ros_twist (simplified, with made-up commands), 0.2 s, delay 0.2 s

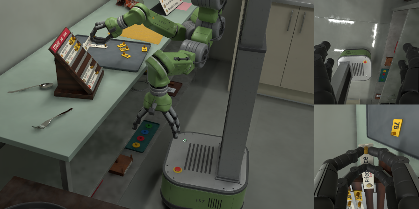R 606 40 147, 84 7 -53, -54 -2 -84, 4, tips 19 -11 146, 18 10 146, -18 4 146, -18 -6 146. L 186 583 90, 0 0 -100, 100 -8 0, 126, tips 18 74 147, 18 -74 147, -18 -74 147, -18 74 147. Base. Camera -12 1671 927, 15 -82 -56, -98 -21 4

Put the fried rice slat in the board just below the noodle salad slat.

right_twist: {linear: {x: 0.014, y: 0.013, z: 0.000}, angular: {x: -0.02, y: 0.23, z: 0.00}}
right_gripper: {position: 0.000}
right_thumb: {thumb_x: 0.000, thumb_y: 0.000, thumb_z: 0.000}
right_index: {index_x: 0.000, index_y: 0.000, index_z: 0.000}
right_middle: {middle_x: 0.000, middle_y: 0.000, middle_z: 0.000}
right_ring: {ring_x: 0.000, ring_y: 0.000, ring_z: 0.000}
left_twist: {linear: {x: 0.000, y: 0.000, z: 0.000}, angular: {x: 0.00, y: 0.00, z: 0.00}}
left_gripper: {position: 0.126}
left_thumb: {thumb_x: 0.000, thumb_y: 0.000, thumb_z: 0.000}
left_index: {index_x: 0.000, index_y: 0.000, index_z: 0.000}
left_middle: {middle_x: 0.000, middle_y: 0.000, middle_z: 0.000}
left_ring: {ring_x: 0.000, ring_y: 0.000, ring_z: 0.000}
cmd_vel: {linear: {x: 0.000, y: 0.000}, angular: {z: 0.00}}
